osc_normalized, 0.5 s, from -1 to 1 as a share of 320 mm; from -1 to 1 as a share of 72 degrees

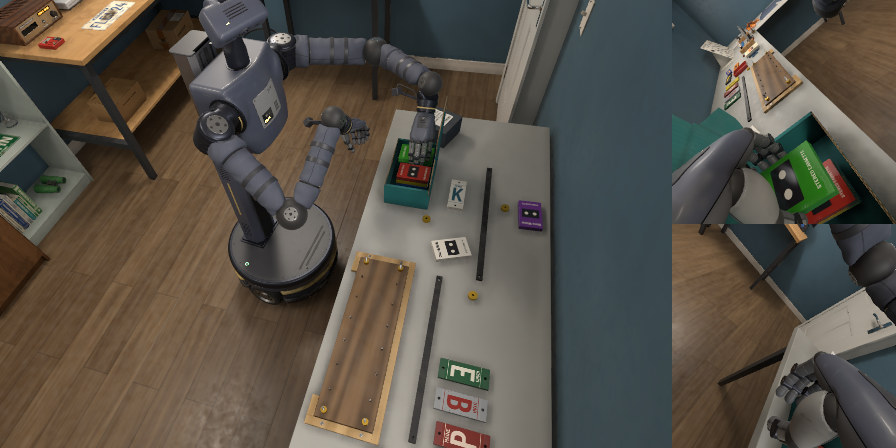R 396 59 129, 20 2 -98, -8 100 0, 24, tips 15 28 124, 21 66 125, 4 67 126, -12 67 121, -28 69 109. L 608 77 140, 0 0 -100, -12 99 0, 65, tips 14 -7 125, 21 -87 126, 4 -87 125, -12 -87 122, -27 -84 109. Base. Camera 836 -947 1135, -29 53 -80, 92 39 -8

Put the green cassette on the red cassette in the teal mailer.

[0.000, 0.000, 0.000, 0.000, 0.000, 0.000, 0.50, 0.000, 0.000, 0.000, 0.000, 0.000, 0.000, 0.000, 0.000, 0.000, 0.000, 0.000, 0.000, 0.000, 0.000, 0.000, 0.004, -0.012, -0.168, 0.000, 0.000, -0.007, -0.04, 0.000, 0.000, 0.000, 0.000, 0.000, 0.000, 0.000, 0.000, 0.000, 0.000, 0.000, 0.000, 0.000, 0.000, 0.000, 0.000, 0.000, 0.000]
